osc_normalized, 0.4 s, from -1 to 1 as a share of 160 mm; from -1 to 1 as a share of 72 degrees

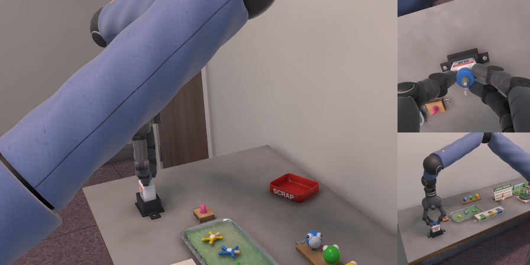R 699 -3 95, 0 0 -100, 78 63 0, 20, tips 0 -22 176, 15 21 178, -15 19 178. Camera -149 -841 638, 73 58 -36, 59 -80 -9

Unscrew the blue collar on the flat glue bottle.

[0.001, -0.002, 0.005, 0.002, 0.001, 0.356, 0.99, 0.000, 0.127, -0.061, 0.000, -0.090, -0.041, 0.000, -0.082, -0.042]
